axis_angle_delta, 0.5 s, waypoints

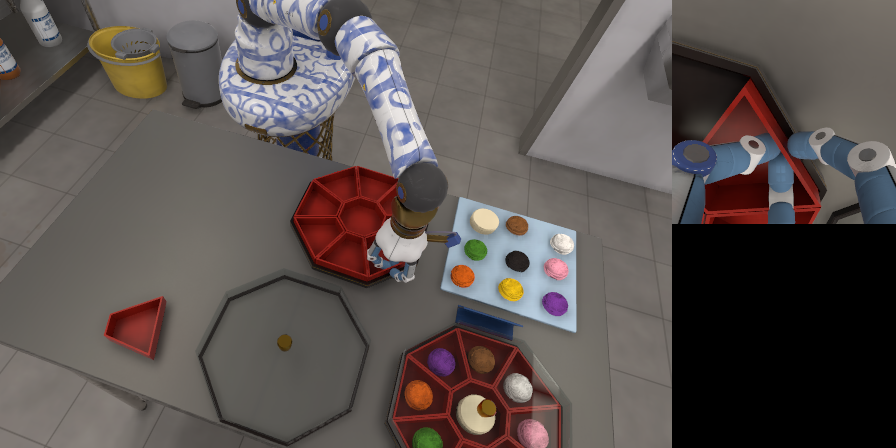R 504 452 32, 0 -1 -100, 97 -25 0, 5, tips 0 -11 144, 11 6 144, -8 2 142. Base. Camera 929 418 757, -55 -11 -83, -30 95 7

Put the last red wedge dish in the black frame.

position: -0.1 0.0 0.8; gripper: 1.5; thumb: 0.0 -0.5 0.1; index: 0.4 0.2 0.1; middle: -0.6 0.6 0.2
base: 0.0 0.0 0.0
